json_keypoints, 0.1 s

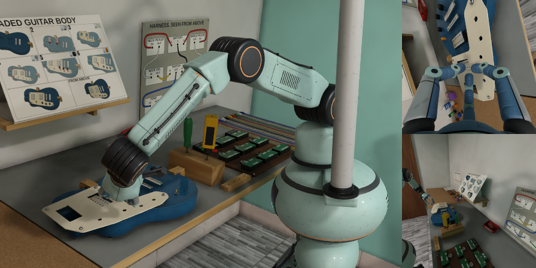R 442 348 82, 31 -67 -68, 3 72 -70, 13, tips 0 -16 145, 12 7 144, -12 7 144. Base. Camera 53 1299 626, 19 -92 -34, -97 -23 7
{"arm": {"points": [405.0, 428.1, 163.2, 441.3, 336.0, 93.4, 442.2, 359.7, 70.4], "thumb": [0.0, -16.2, 144.5], "index": [11.5, 6.7, 144.1], "middle": [-12.0, 7.1, 144.0]}, "base": [0.0, 0.0, 0.000]}

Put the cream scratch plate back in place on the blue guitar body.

{"arm": {"points": [378.6, 465.3, 130.6, 431.1, 365.6, 86.0, 429.8, 383.2, 57.6], "thumb": [0.0, -15.7, 144.4], "index": [10.2, 6.1, 144.0], "middle": [-10.6, 6.5, 144.0]}, "base": [0.1, 0.0, 0.000]}
